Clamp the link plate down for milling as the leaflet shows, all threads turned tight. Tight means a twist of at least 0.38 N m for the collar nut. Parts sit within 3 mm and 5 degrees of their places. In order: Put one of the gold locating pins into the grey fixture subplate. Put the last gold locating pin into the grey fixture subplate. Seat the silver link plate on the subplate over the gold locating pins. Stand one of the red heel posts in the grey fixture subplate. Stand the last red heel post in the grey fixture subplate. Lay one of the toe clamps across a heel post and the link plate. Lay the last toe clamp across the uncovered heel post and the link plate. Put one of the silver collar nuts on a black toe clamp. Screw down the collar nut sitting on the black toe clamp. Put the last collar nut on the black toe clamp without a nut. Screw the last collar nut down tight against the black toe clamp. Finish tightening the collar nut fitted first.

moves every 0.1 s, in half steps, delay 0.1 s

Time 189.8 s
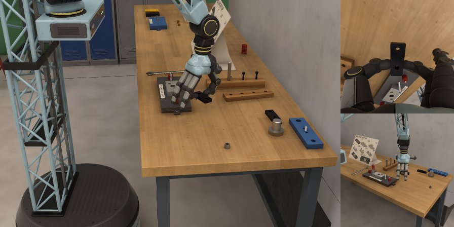C527 R521665617497600497412496453025t500474656i530599675m500523659r470599675e456504593

R437478573501536501500
R437488573501536501500
R440498571501534501500
R446508565501532501500
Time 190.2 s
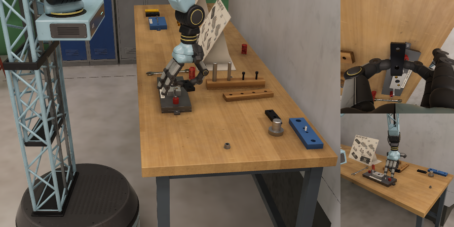C527 R508662632497600499403496477025t500474657i530599675m500523659r470599675e457494605

R456516550499524501500
R474522530499514501500
R487520515
hold
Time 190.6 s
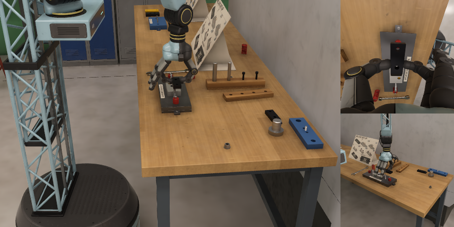C527 R501665641496600499400496492025t500474657i530599675m500523659r470599675e463492612

hold
hold
hold
hold
